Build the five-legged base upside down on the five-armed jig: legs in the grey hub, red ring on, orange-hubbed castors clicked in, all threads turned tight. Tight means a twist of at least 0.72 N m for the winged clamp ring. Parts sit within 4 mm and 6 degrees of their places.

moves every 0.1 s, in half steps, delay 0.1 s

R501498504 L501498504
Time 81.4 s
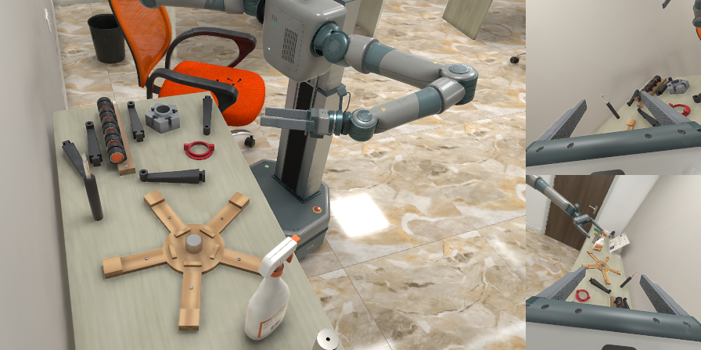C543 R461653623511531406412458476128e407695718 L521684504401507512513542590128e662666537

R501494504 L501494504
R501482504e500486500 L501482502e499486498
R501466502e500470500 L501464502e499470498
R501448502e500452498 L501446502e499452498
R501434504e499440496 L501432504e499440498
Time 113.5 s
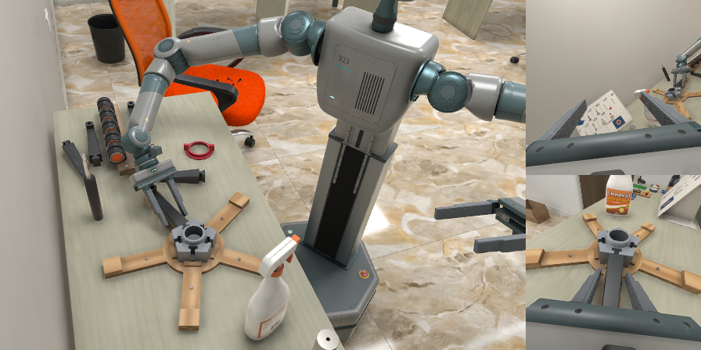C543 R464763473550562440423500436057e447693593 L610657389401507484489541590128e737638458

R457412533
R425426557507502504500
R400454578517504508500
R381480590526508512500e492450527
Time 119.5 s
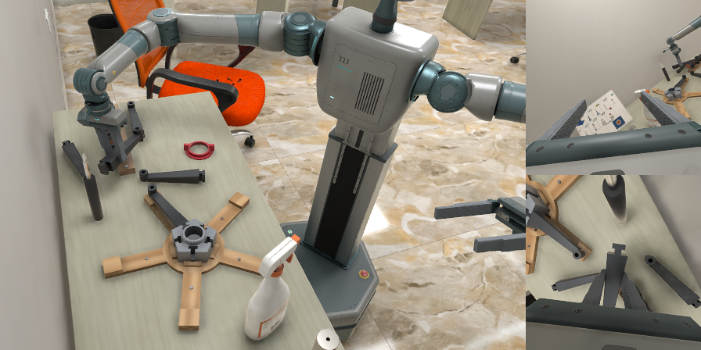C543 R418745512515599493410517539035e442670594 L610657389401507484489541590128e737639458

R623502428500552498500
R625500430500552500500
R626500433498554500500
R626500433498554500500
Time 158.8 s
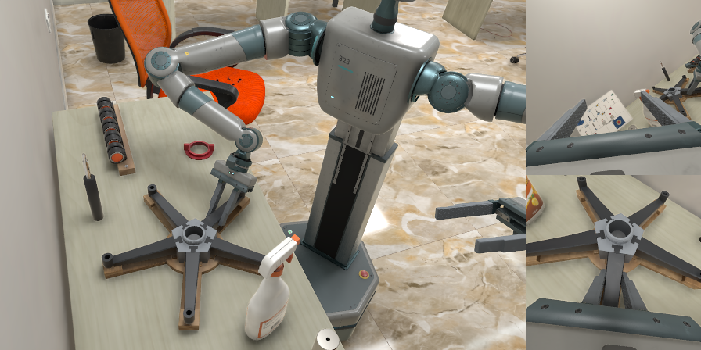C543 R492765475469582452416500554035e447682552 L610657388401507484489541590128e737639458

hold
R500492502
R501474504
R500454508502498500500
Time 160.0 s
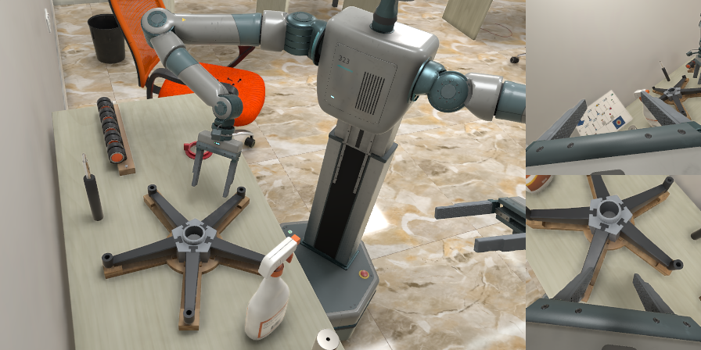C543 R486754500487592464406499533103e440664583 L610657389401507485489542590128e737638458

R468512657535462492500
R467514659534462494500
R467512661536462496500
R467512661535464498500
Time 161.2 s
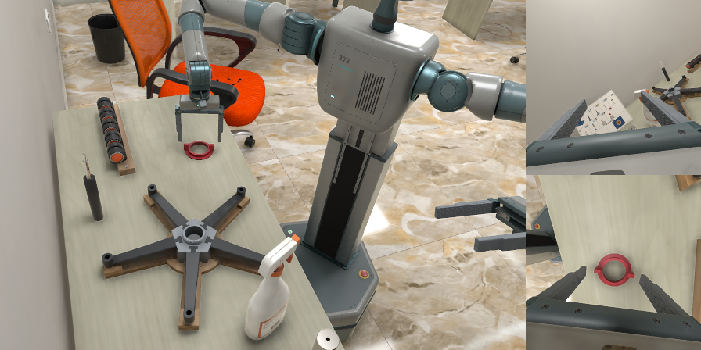C543 R471760565501600499400501491126e461664645 L610657389401507484489542590128e736639458

R499504504
hold
hold
hold
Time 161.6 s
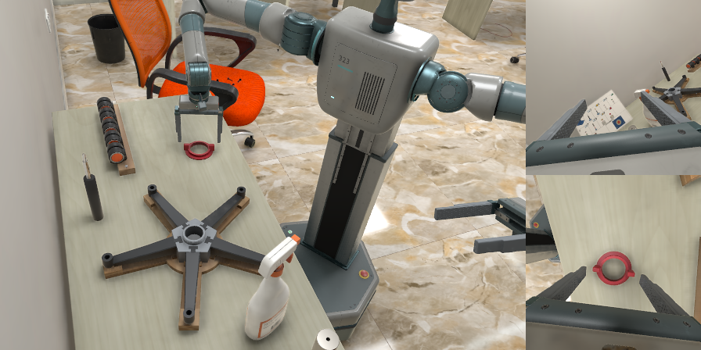C543 R471761565500600500400500491126e462664645 L610657388401507484489541590128e736639458

R500514500501498502500
R499530498
R499546498
R498550500
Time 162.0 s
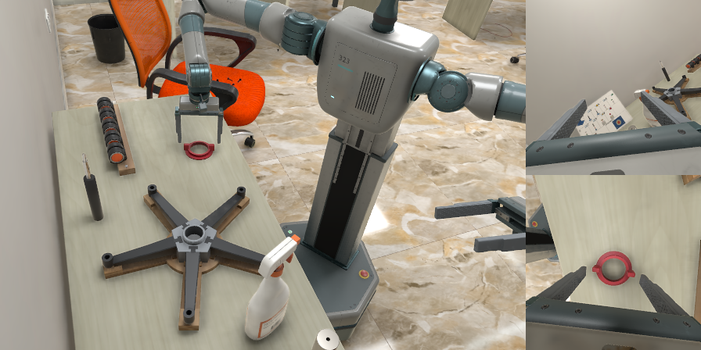C543 R471763565500600500400500491126e460664643 L610657389401507484489541590128e736639458

R500546502
R501536502
R501522502
R501510502
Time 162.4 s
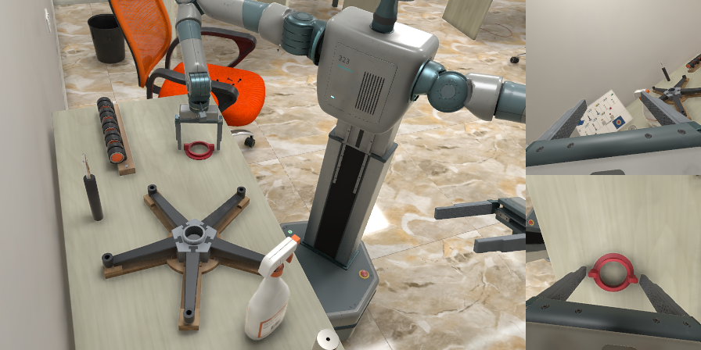C543 R471771565499600501400499490126e457664638 L610657389401507484489541590128e736639458

hold
R502500500500500500460
R501498502500500500460
R500498502500500500460
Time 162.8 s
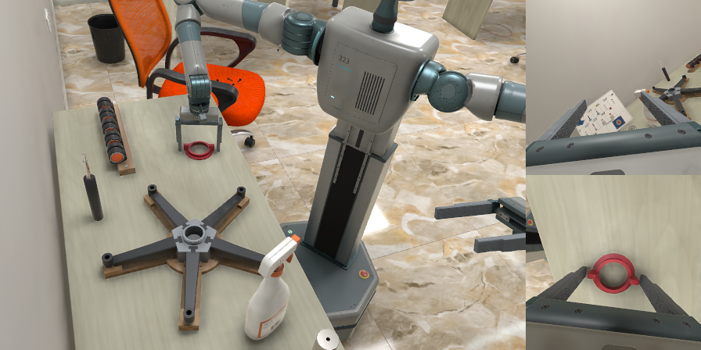C543 R471772565499600501400500490108e457664638 L610657389401507484489541590128e736639458

R500498502500500500490
R500496500500500500490
R502478500500498500490
R502456492500494500500
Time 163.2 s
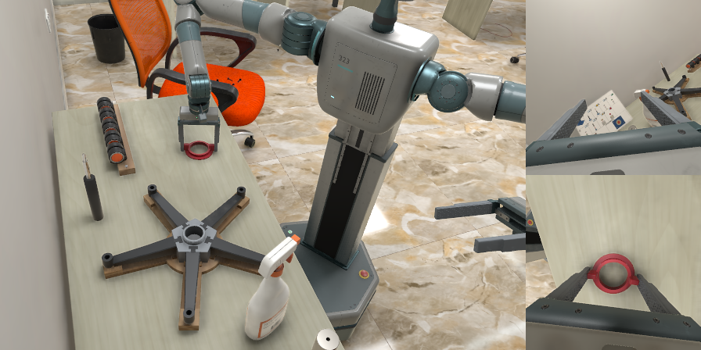C543 R471772565499600501400500490108e457664638 L610657389401507484489541590128e736639458

R503430470500486500500
R506416440500478500500
R509426406500472500500
R509444379500468500500
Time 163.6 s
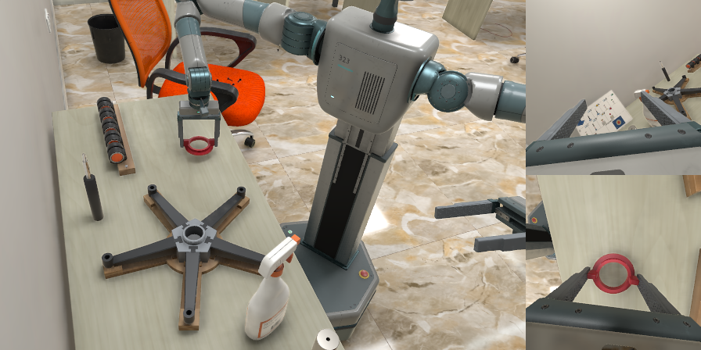C543 R471761560499600500401499483108e457664638 L610657389401507484489542590128e736639458

R511462363500468500500e433490347
R513472355500468500500
R515478354498468500500
R515480354498468500500
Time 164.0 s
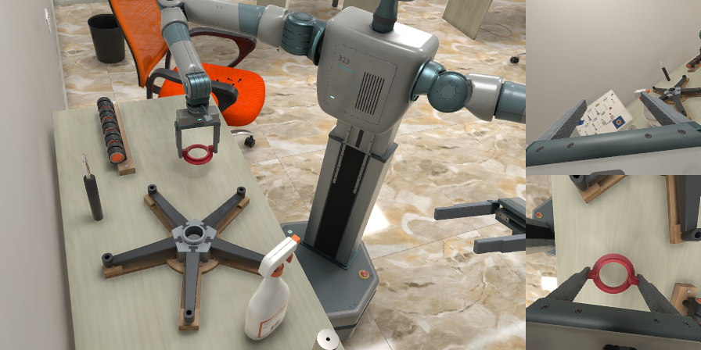C543 R473755535499600501407500464108e444662610 L610657388401507484489541590128e736639458

R515480354498468500500
R513480353498468500500e480486337
R514478351498468500500e489484343
R512478351498468500500e501482344
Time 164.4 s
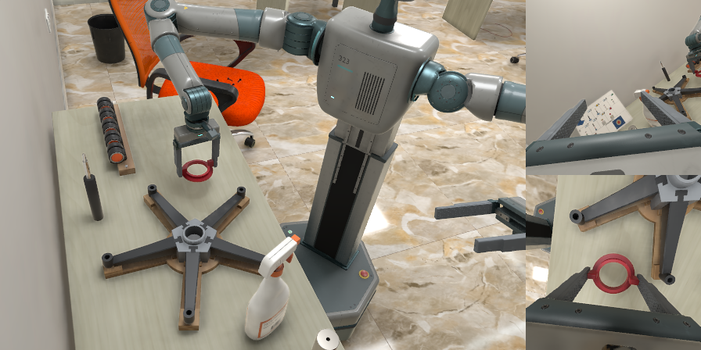C543 R475752515500600501413500450108e441660591 L610657389401507484489541590128e737639458

R514478351498468500500e507486352
R513478353498468500500e515488356
R513478353498470500500e524488360
R513480353498470500500
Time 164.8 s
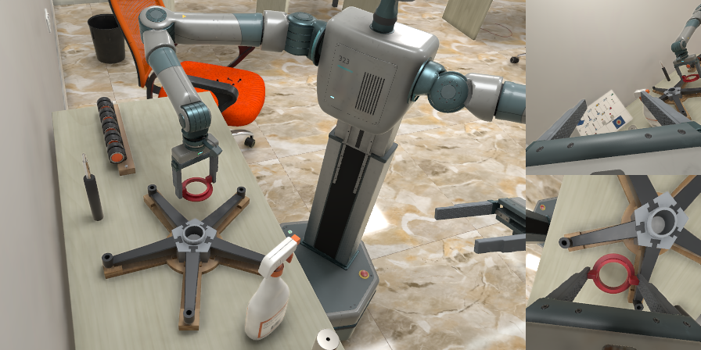C543 R477749491500600501423501436108e441658567 L610657388401507484489541590128e737639458

R511482353498470501500
R510480357498468501500
R512486369498472501500
R509496389498476500500
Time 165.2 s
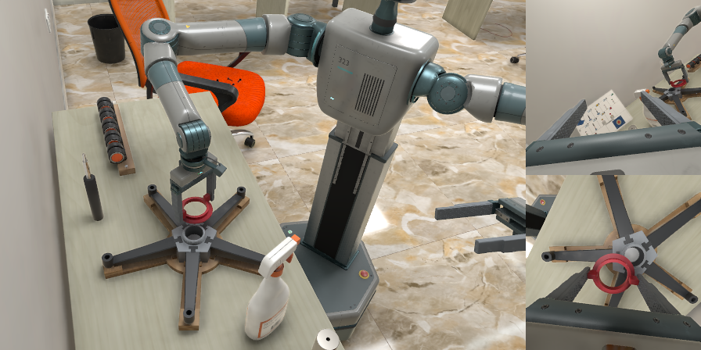C543 R479746465500600501437501422108e448657541 L610657388401507484489541590128e737639459

R507510424498482500500
R502520455
R500518482
hold
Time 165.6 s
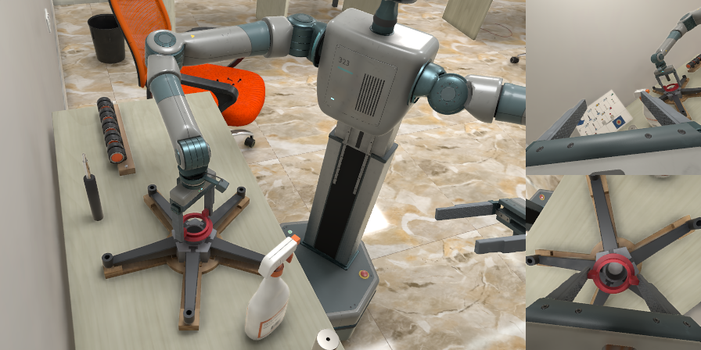C543 R480748454500600500443500418108e452659532 L610657388401507484489541590128e737639459

hold
hold
hold
hold
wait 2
